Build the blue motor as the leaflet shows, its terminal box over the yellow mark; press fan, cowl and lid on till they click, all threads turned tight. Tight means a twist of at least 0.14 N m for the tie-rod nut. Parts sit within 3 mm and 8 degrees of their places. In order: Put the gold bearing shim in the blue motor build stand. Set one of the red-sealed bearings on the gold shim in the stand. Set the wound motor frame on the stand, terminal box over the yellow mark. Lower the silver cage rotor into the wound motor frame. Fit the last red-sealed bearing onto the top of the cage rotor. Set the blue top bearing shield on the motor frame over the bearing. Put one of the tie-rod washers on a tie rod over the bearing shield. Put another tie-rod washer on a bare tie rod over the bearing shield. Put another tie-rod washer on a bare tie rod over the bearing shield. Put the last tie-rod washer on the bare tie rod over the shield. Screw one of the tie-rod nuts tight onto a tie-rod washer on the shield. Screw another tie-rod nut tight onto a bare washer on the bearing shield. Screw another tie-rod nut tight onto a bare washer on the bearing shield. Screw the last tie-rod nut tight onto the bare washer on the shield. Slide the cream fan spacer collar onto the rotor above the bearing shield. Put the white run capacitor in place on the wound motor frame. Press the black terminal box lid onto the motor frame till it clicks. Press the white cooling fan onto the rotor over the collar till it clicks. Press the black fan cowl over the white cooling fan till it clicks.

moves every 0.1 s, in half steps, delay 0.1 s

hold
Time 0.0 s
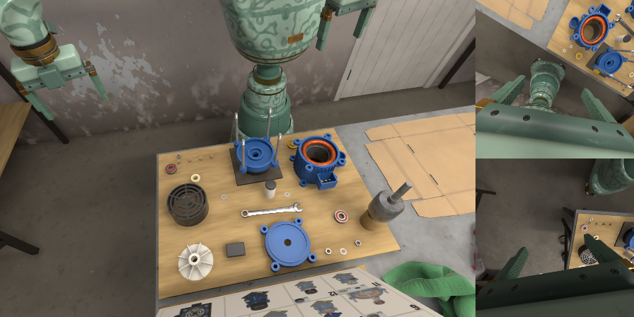C554 R407599359500600499589501546110e419504418 L562588405500600499411500454110e625521439

R500498500 L500498500
hold
Re503504503 Le502504501
R501498503e506508507 Le502508501
Re508510508 Le502510501
R500496500e508510506 L502496501e502510501
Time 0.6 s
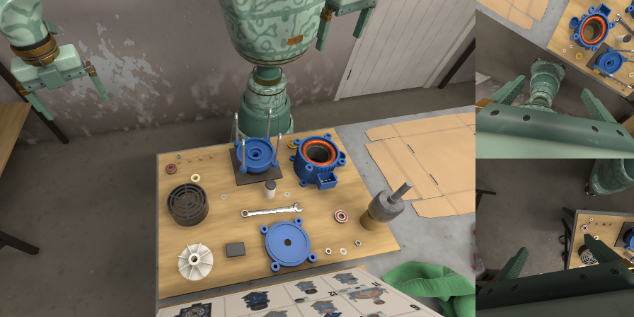C554 R407599359500600499589501546110e420506419 L562588405500600499411500454110e625523439

Re510514507 L501496503e502514501
Re512516507 Le502514501
Re512518507 Le502516501
Re514518508 L500498500e502518501
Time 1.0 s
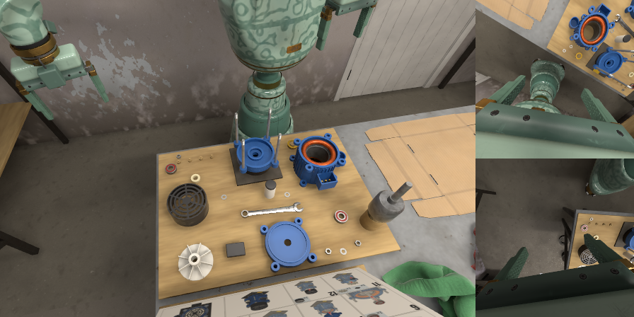C554 R407599359500600499589501546110e422509421 L562588405501600499411500454110e626526440

Re514520508 Le500518500
Re514522508 Le500518500
Re515522506 Le500518500
Re515522506 Le500520500
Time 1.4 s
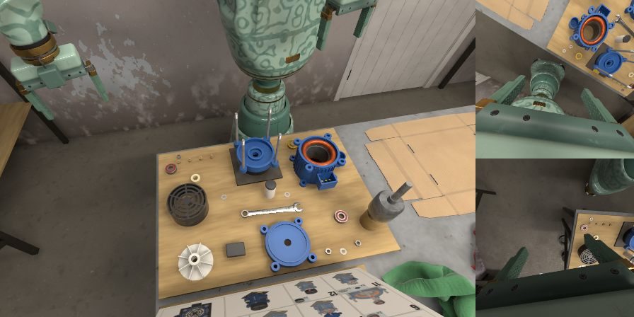C554 R407599359499600499589501546110e425514422 L562588405500600499411500454110e626530440

Re516522504 Le500520500
R500500500e516524504 Le500520500
Re516524503 Le500520500
Re516524503 Le500518500
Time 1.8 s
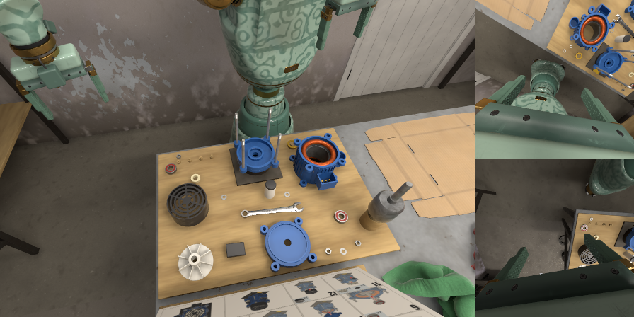C554 R407599359499600499589501546110e429519423 L562588405500600499411500454110e626534440

Re514520504 L500500500e498516499
Re511516500 Le498514499
Re509512499 Le500510500
R500502500 L500502500
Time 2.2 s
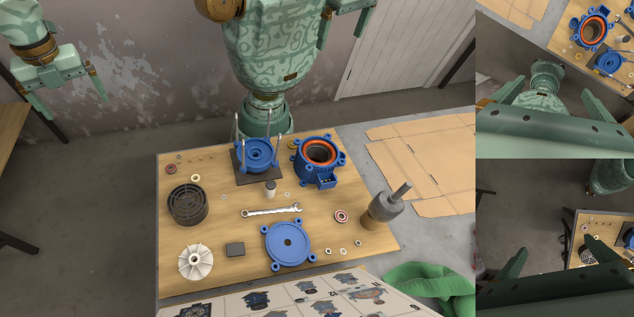C554 R407599359499600499589501546110e431523424 L562588405501600499411500454110e626537440

R500502500e504508500 Le501506498
hold
hold
hold
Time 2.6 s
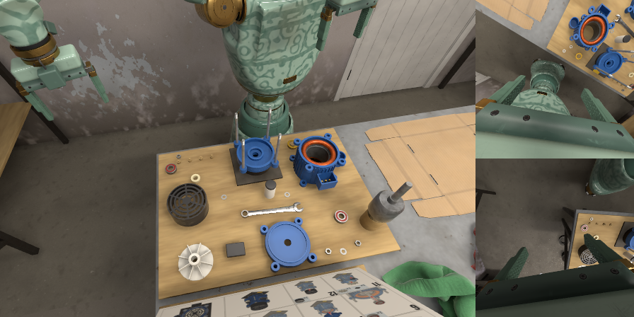C554 R407599359499600499589501546110e432524424 L562588405501600499411500454110e626538439

hold
hold
hold
B503498495
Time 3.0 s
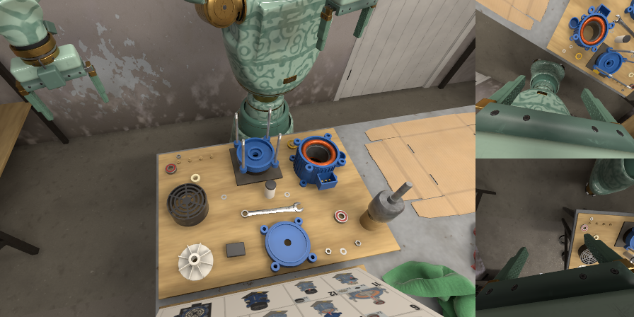C554 R407599359499600499589501546110e432524424 L562588405501600499411500454110e626538439

B507494485
B512489473
B517485462
B521481454
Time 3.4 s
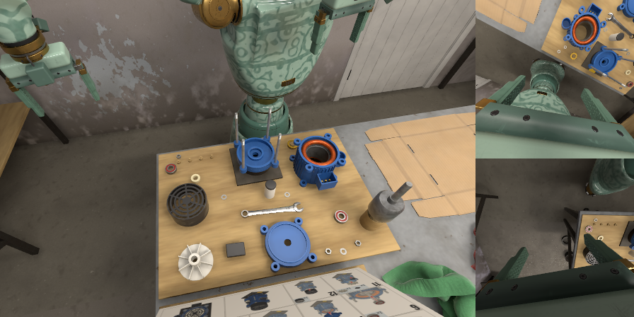C554 R396599362499600499592501540110e426523425 L555588396500600499408500461110e621538426

B524478448
B526477444
B526477443
B525477444
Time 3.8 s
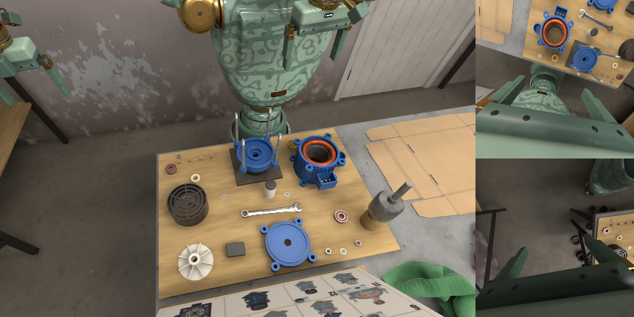C554 R374599371499600500597501524110e413524429 L535588379500600499403500476110e605538397

B523478448
B520481455
B517485464
B512490474
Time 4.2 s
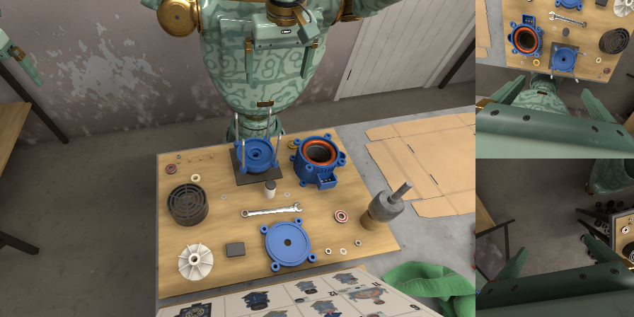C554 R355600382500600500599501510110e403524434 L516588367501600499400500490110e589538376

B507495485
hold
hold
hold
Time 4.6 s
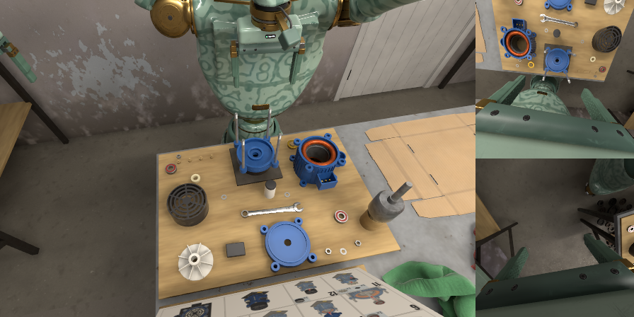C554 R353599385499600500600501507110e401524435 L513588366500600499400500493110e585538372

hold
hold
R521510496500488500500e496506514 L508512506500474500500
R544524488500474500490e491512527 L518526510500444500488
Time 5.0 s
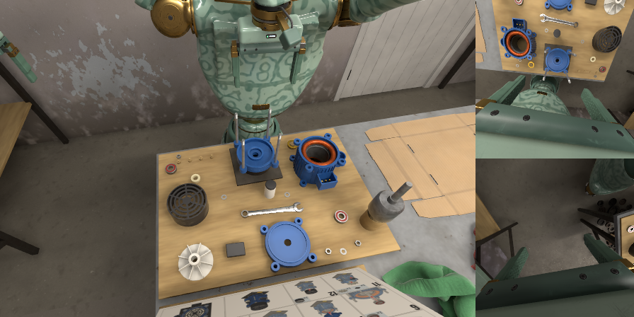C554 R354600384499600500599501511110e401524436 L514589366500600499401500485110e586539372

R569538481500460500500e482524536 L525536513500422500500
R585550475500448500492e474536537 L529542514500408500483
R594554473500444500500e476532520 L530546517500402500500
R597554472500444500493 L530546517500400500492
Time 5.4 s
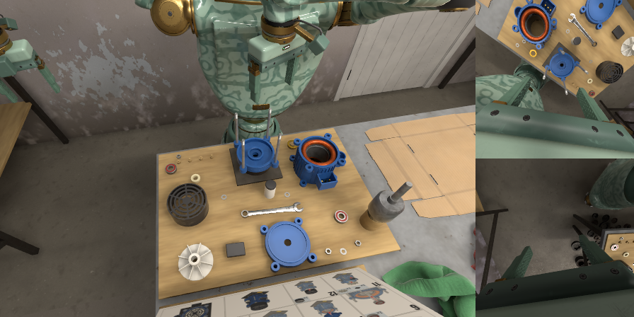C554 R371611379499600500589501545092e397530442 L520598369500600499431500428091e592544370

R596554474501442498500 L532548516500400500500
R596554474499442497493 L532550518500400500493
R596556474499444497500 L530548517500400500500
R594556473501444498493 L530548517501400498492
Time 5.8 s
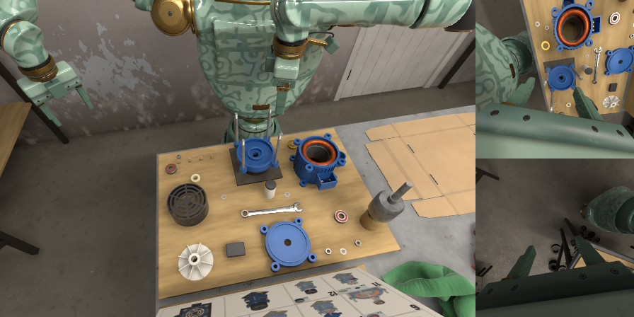C554 R395624372499600500557501582071e393533436 L527610373500600499509499400068e599552368

R594556473500442500500 L530550517501402498500
R594556473498442499492 L530552515500402500493e527554494
R596554474499444497500 L530552517500400500500
R594554473501444498493 L530552517498400499493
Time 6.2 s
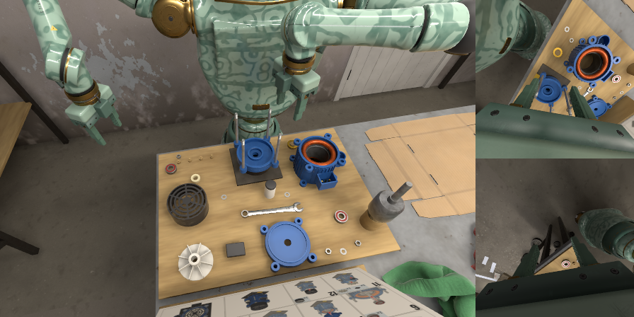C554 R413635366499600500522500598063e388541422 L533621376500600499568500426061e605563367

R589554475500444500500 L528554516498404499500
R585552475498448499490 L528554516500408500492
R585552473498448499500e522528396 L528558516500410500500
R587552474498448499500e547510385 L529566514501412498500
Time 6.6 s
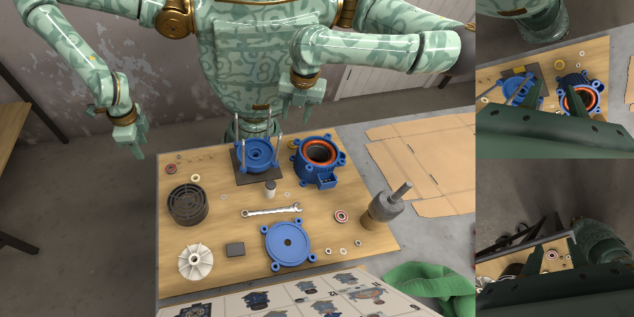C554 R433647361499600499481500598046e389551400 L539633379500600499599500488046e611576367

R577544478501456498500 L521572511501436498500
R555532482501466498500 L510576507500468500500
R530518491499480497500 L502570505
L501558503498498499500
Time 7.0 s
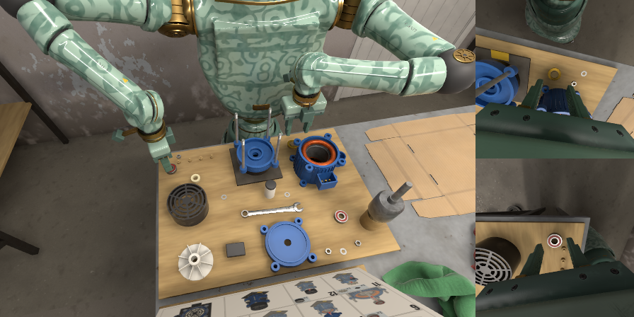C554 R446654357499600500456500590046e398552384 L542649380500600500598500519046e613588369

R500500500 L499536502
hold
hold
L500498500
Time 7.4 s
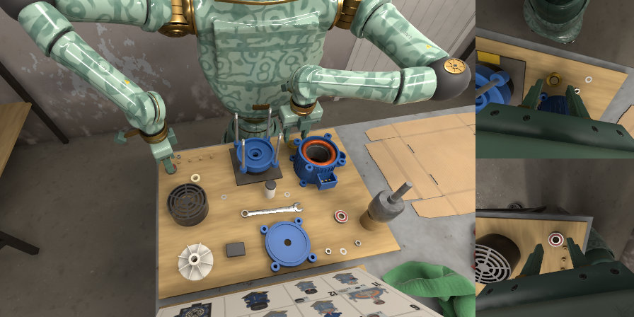C554 R446654357500600499455501590046e398552384 L542654380501600499598499519046e612591369

hold
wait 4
L499516502
L498530504
L498528504
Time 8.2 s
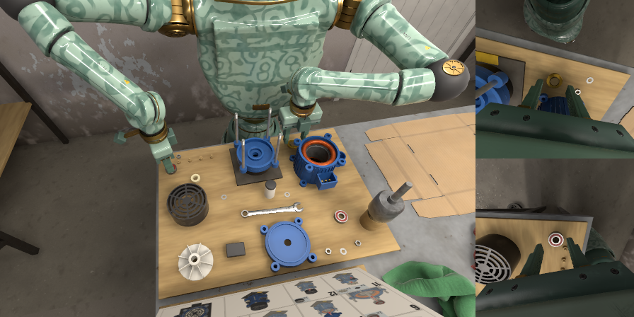C554 R446654357500600499456501590046e398552384 L542657380501600499598499520046e612593369

L499520502
L500512500
hold
hold
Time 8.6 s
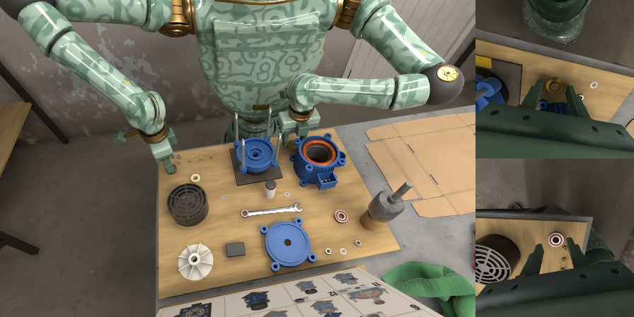C554 R446654357500600499456501590046e398552384 L541660380501600499598500519046e612595369

L502500501500500500483
hold
L499498502
hold
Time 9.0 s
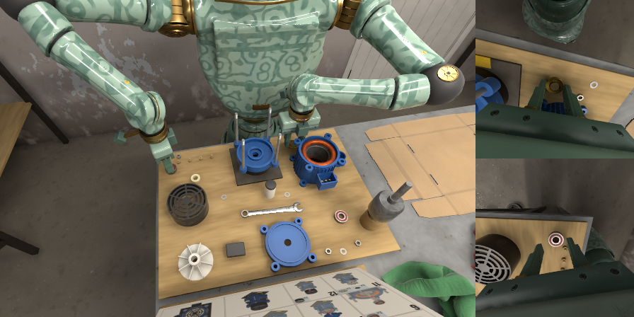C554 R446654357500600499456501590046e398552384 L542660381501600499598499519032e612595370

hold
hold
hold
hold
hold
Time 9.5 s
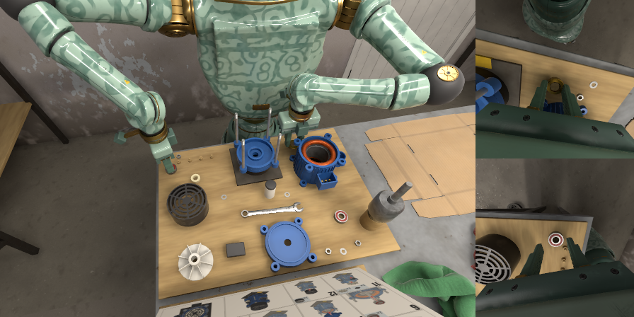C554 R446654357500600499456501590046e398552384 L541660381501600499598500519029e612595370

L500500500500500500517
hold
hold
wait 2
L500490500
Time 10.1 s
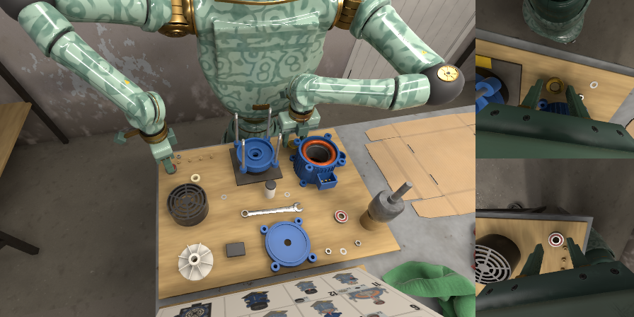C554 R446654357500600499456501590046e398552384 L541660380501600499598500519046e612595370

L500478500
L499472502
L499470502
L502478501
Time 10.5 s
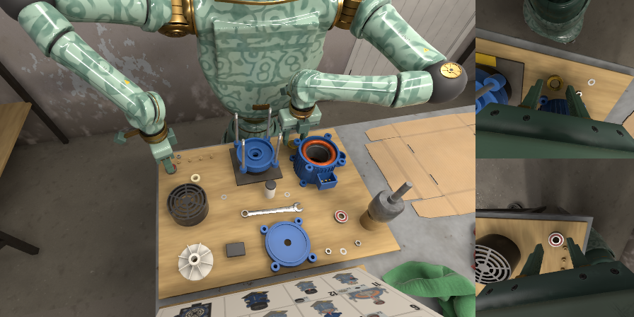C554 R446654357500600499456501590046e398552384 L541656381501600499598500519046e612592369

L502490501
hold
hold
hold
hold
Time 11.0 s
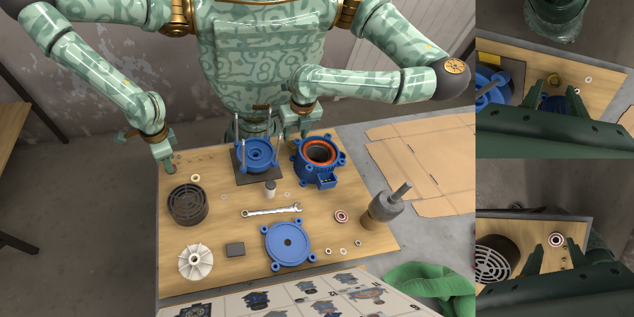C554 R446654357500600499456501590046e398552384 L542654381501600499598500519046e612591369

L500498500
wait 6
L500516500
L500532500
L501532503
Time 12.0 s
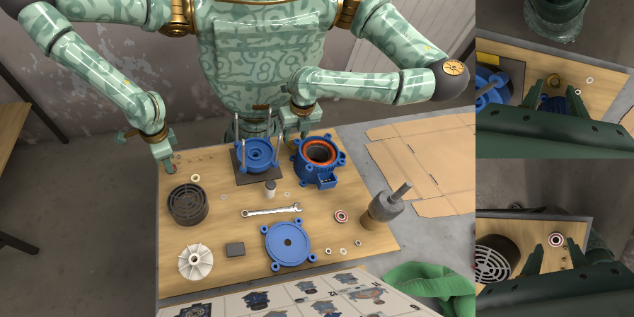C554 R446654357500600499456501590046e398552384 L542657380501600499598499519046e612593369

L501524503
L500512500
hold
hold
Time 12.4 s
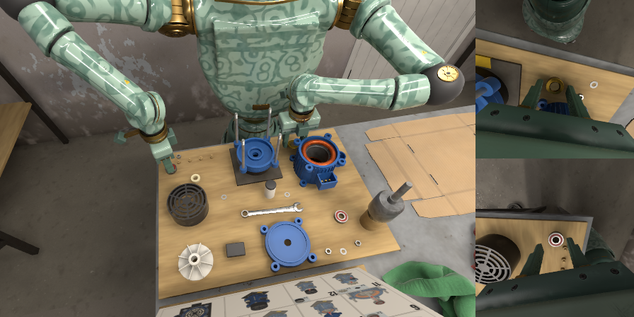C554 R446654357500600499456501590046e398552384 L542660380501600499598500519046e612595370

L499500502500500500483
hold
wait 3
L502498501500500500495
hold
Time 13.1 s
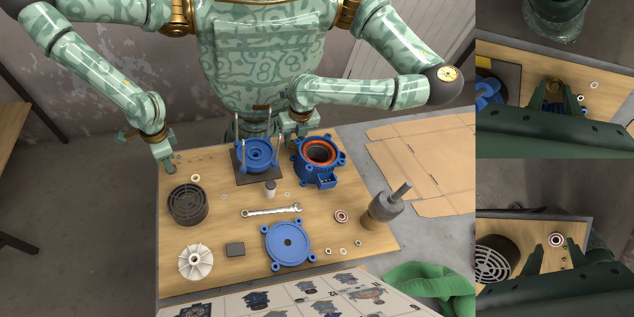C554 R446654357500600499456501590046e398552384 L541661380501600499598500519033e612595370

hold
hold
L500472500
L498440499
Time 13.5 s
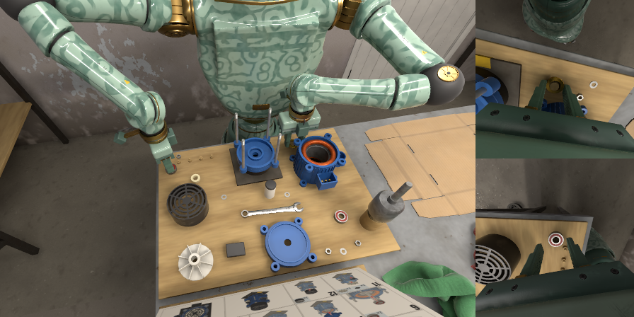C554 R446654357500600499456501590046e398552384 L542658380501600499598500519033e612594370

L496412498500504500500
L493392497500510500500
L485384494500520500500
L477384488502534501500
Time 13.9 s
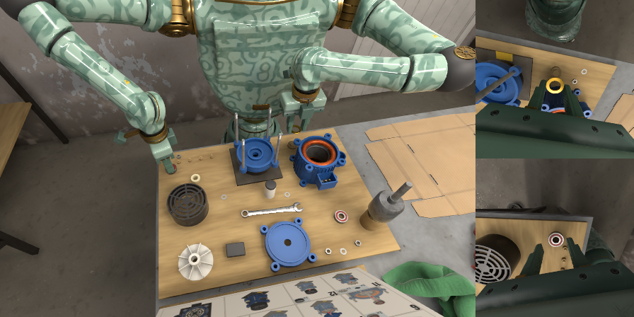C554 R446654357500600499456501590046e398552384 L540636380500600498599500511033e611580368

L465388481502550501500
L455394474500564500500
L442408467500580500500
L433424463500594500500
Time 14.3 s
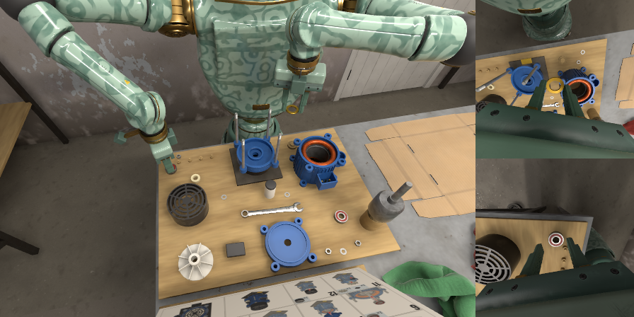C554 R446654357500600499456501590046e398552384 L531614374501600499594499465033e602562366

L431456462500600500500
L431492462500598500500
L439540465499590502500
L450580470499576502500
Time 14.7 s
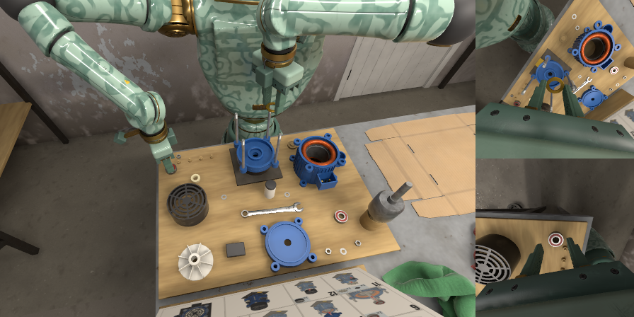C554 R445654357500600499456501590046e398552384 L515614366501600499540499409033e588556364

L466604479499554502500
L479610489499532502500
L491594496499516502500
L497568501
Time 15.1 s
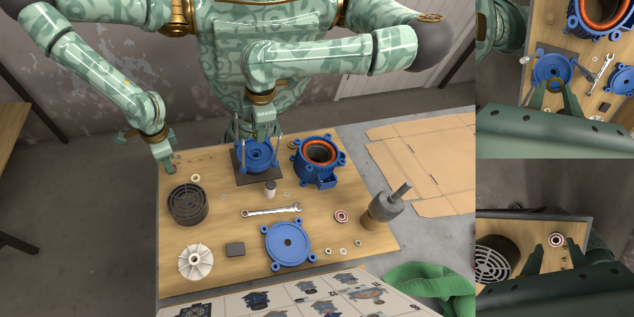C554 R445654357500600499456501590046e398552384 L511633363501600499520499402033e582568360

L501536503
L501512503500500500500
hold
hold
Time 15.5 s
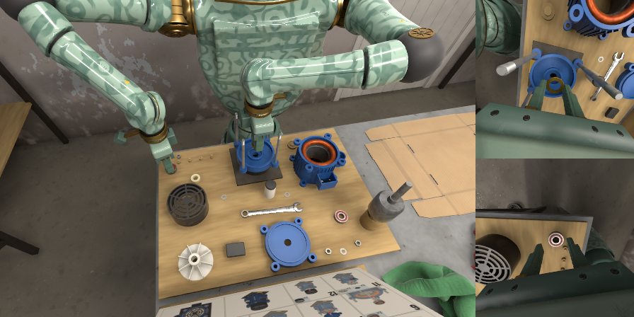C554 R446654357500600499456501590046e398552384 L511638363500600499520499402033e582570360

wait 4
L497518503
L493534506
L496542505
L499540502
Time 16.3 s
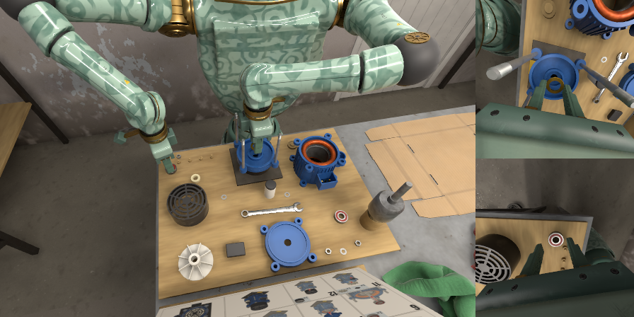C554 R445654357500600499456501590046e398552384 L510643364501600499520499402033e580574360

L499530502
L499518502
hold
hold
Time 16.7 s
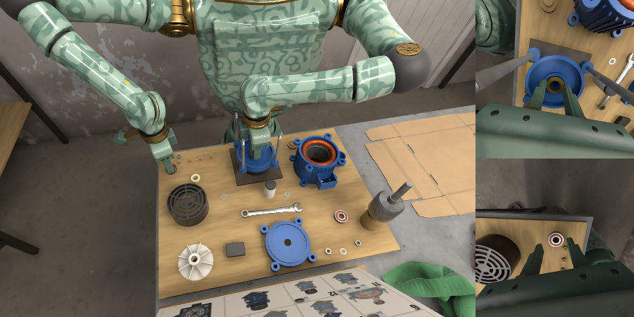C554 R446654357500600499456501590046e398552384 L509649364500600499520499402033e580577359

hold
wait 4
L501498503500500500510
L501498503500500500509
hold
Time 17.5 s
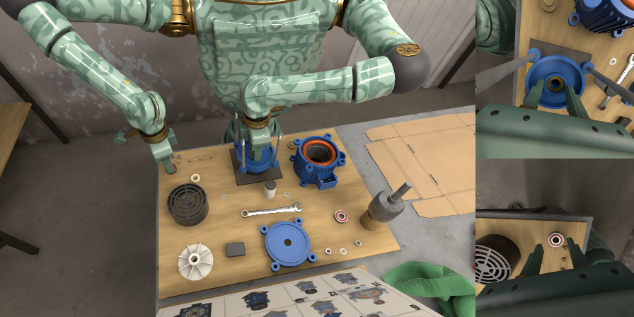C554 R446654357500600499456501590046e398552384 L510649364500600499520499402042e580577359

hold
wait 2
L500470500
L500440500
L500432500
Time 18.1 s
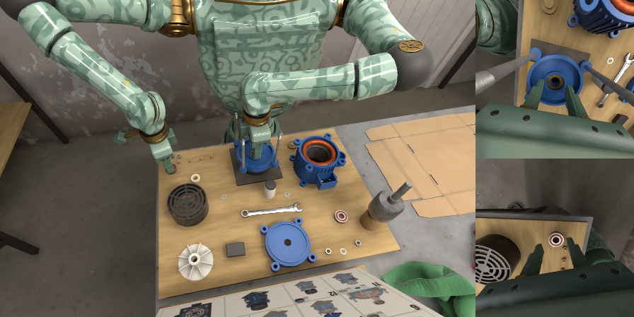C554 R446654357500600499456501590046e398552384 L510642364500600499520499402042e581573360

L500438500
L500462500
hold
hold
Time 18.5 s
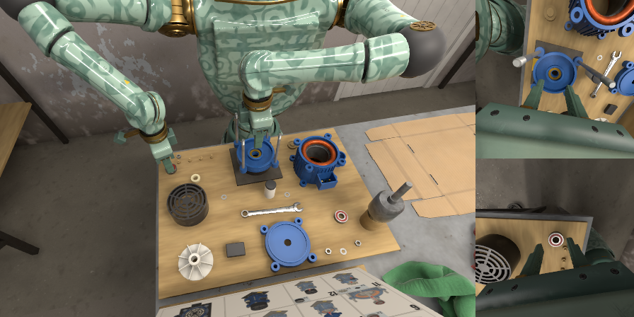C554 R445654357500600499456501590046e398552384 L510634364500600499520499402042e581568360

hold
L499498502
R500496500 L499496502e501508498
Re495506507 Le502512496
Re493512510 Le502512494
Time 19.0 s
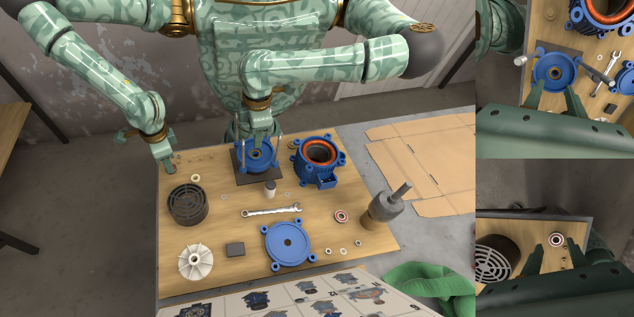C554 R445654357500600499455501590046e397552384 L510634364500600499520499402042e581569360

Re492516514 Le503512493
Re491520516 Le502514490
Re491520516 Le501516492
R501500503e493518512 Le501514492
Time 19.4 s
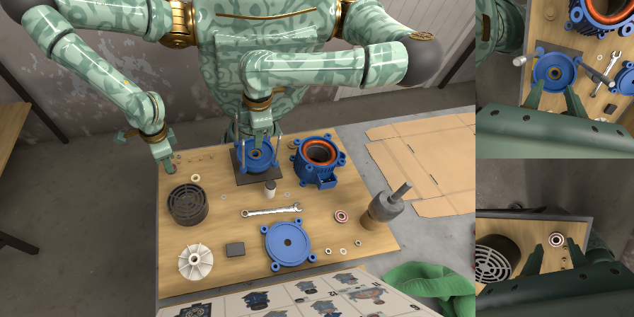C554 R445654357500600499456501590046e395556388 L510634364500600499520499402042e582572358

Re494516508 L500500500e501512494
Re496512505 Le500510496
R500500500
hold
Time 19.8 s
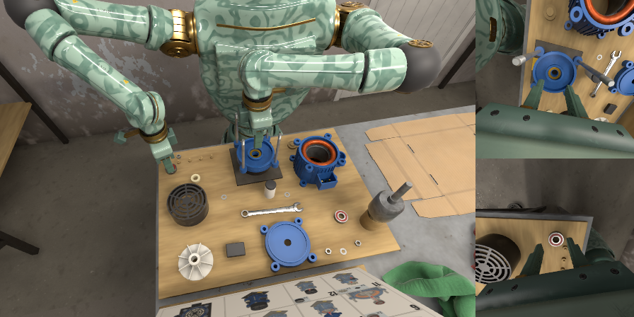C554 R446654357500600499456501590046e394559389 L510634364500600499520499402042e581574357

hold
hold
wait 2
R500502500 L501502503
Re505494493 Le501496503
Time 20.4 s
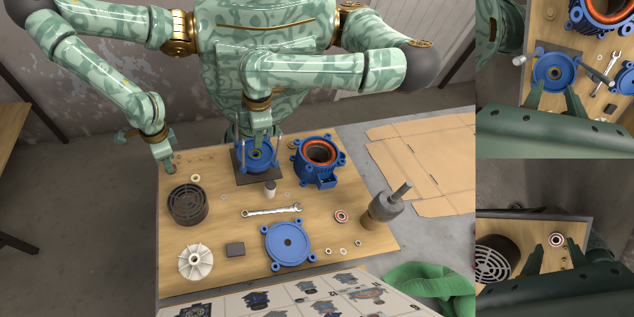C554 R445654357500600499456501590046e395559389 L510634364501600499520499402042e581574357

Re507484490 Le502490505
Re508480486 L500500500e501486509
Re509480484 Le501484509
R499500502e508482486 Le501484509
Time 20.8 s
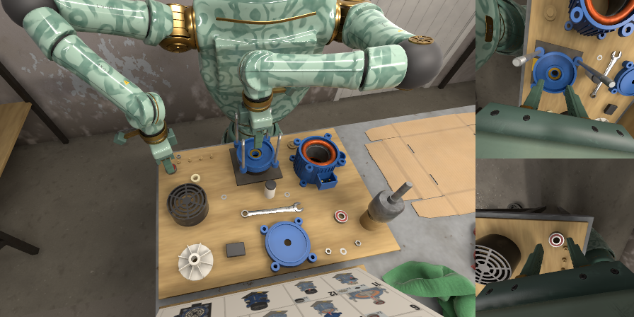C554 R446654357500600499456501590046e396555386 L510634364501600499520499402042e581571359

Re507484490 L499500502e501486507
Re506488492 L501498503e499490506
R502498501 L502496501e503494503
L500498500e502498501
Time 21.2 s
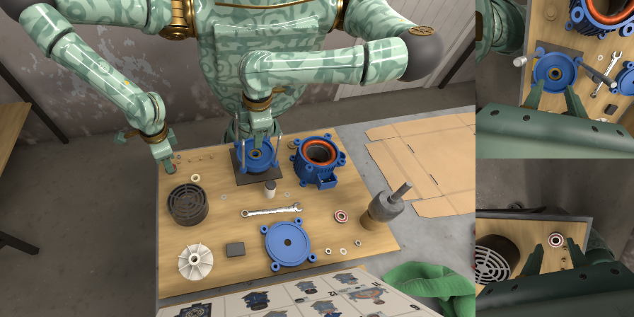C554 R445655357500600499456500590046e398552384 L510634364501600499520499402042e581569360

hold
hold
hold
R499498502
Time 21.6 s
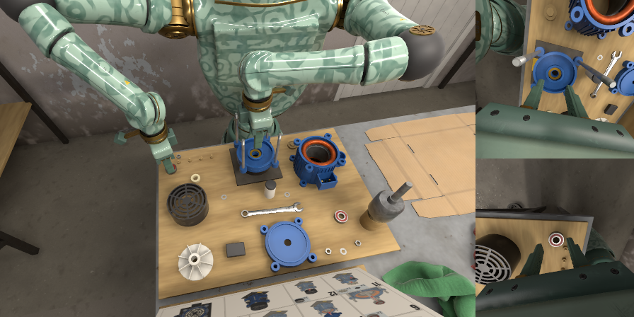C554 R446654357500600499456501590046e398552384 L509634364500600499520499402042e581569360

R499504502 L502490501
R500520504 L502468501500502500500
R502532505 L504440500500506500500
R502528505 L514412497500514500500
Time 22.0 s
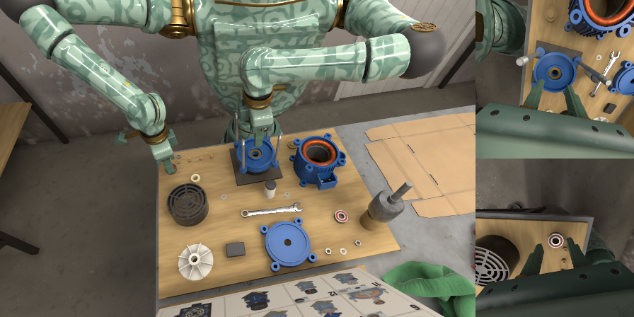C554 R446659357500600500456500590046e398555382 L510627364500600499518499402042e582565361

R501520503 L530402495500528500493
R501510503 L553418494500552500500
R502502501500500500460 L573448492500574500491
R500500500500500500460 L589488490500588500500
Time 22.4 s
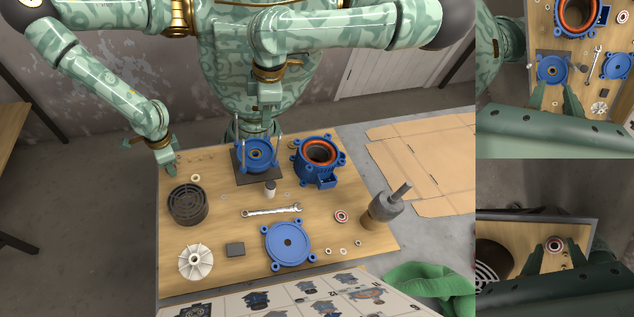C554 R446661358500600499455500590041e399556380 L518611363500600499489499401027e593553366

R500500500500500500490 L596524489501594498493
R500498500500500500490 L596550489501596498500
R500498500500500500490 L592564489501592498492
L585572490501586498500
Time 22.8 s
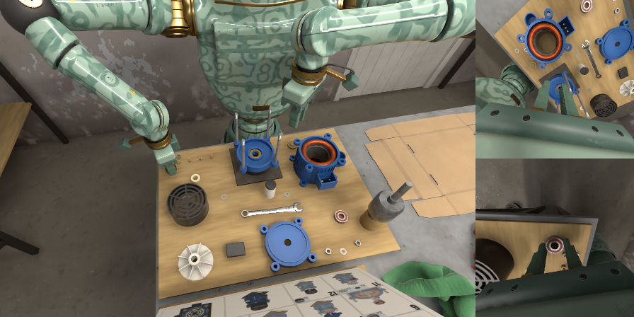C554 R446661358500600500455500589033e399556381 L539618360500600499427499432012e613556372

L575568493500576500500
L556554496500556500500
L536536498501536498500
L515518500499518497500
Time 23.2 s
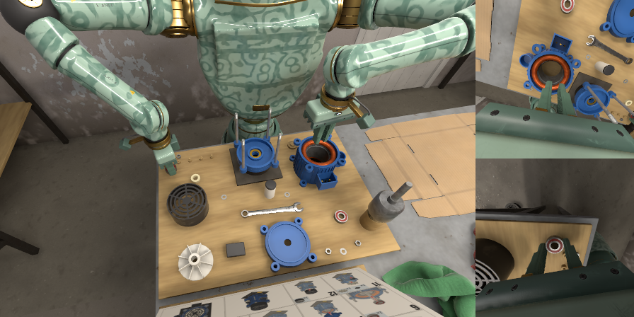C554 R446661358500600500455500590033e399556381 L553631358500600499403499475013e623562377

hold
L500498500500500500500
hold
hold
